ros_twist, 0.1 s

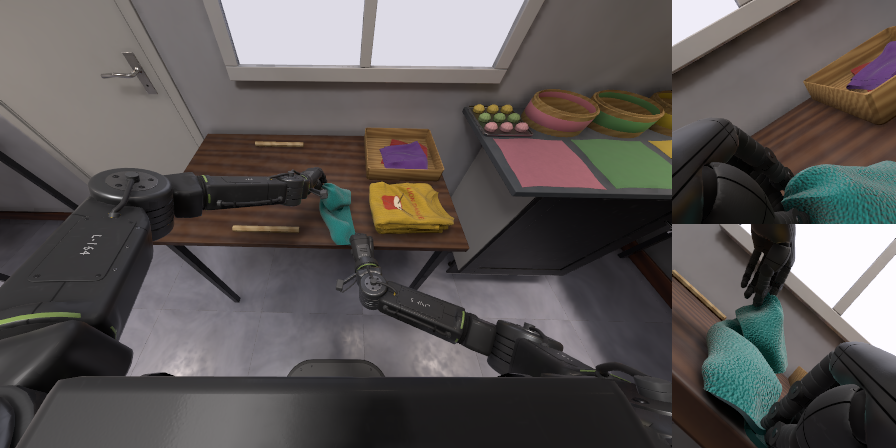R 499 -54 775, 64 8 -77, 76 9 64, 0, tips 12 38 104, 19 41 105, 4 36 103, -11 39 102, -23 40 92. L 664 44 852, 28 -29 -92, -94 12 -32, 7, tips 14 -29 104, 18 -50 107, 3 -47 105, -11 -41 103, -23 -42 92. Base. Head 0 54. Camera 127 0 1383, 59 0 -81, 0 -100 0

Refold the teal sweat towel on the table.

right_twist: {linear: {x: 0.000, y: 0.000, z: 0.000}, angular: {x: 0.00, y: 0.00, z: 0.00}}
right_gripper: {position: 0.000}
right_thumb: {thumb_x: 0.000, thumb_y: 0.000, thumb_z: 0.000}
right_index: {index_x: 0.000, index_y: 0.000, index_z: 0.000}
right_middle: {middle_x: 0.000, middle_y: 0.000, middle_z: 0.000}
right_ring: {ring_x: 0.000, ring_y: 0.000, ring_z: 0.000}
right_little: {little_x: 0.000, little_y: 0.000, little_z: 0.000}
left_twist: {linear: {x: 0.000, y: 0.000, z: 0.000}, angular: {x: 0.00, y: 0.00, z: 0.00}}
left_gripper: {position: 0.000}
left_thumb: {thumb_x: 0.000, thumb_y: 0.000, thumb_z: 0.000}
left_index: {index_x: 0.000, index_y: 0.000, index_z: 0.000}
left_middle: {middle_x: 0.000, middle_y: 0.000, middle_z: 0.000}
left_ring: {ring_x: 0.000, ring_y: 0.000, ring_z: 0.000}
left_little: {little_x: 0.000, little_y: 0.000, little_z: 0.000}
cmd_vel: {linear: {x: 0.000, y: 0.000}, angular: {z: 0.00}}
head: {pan: 0.00, tilt: 0.00}
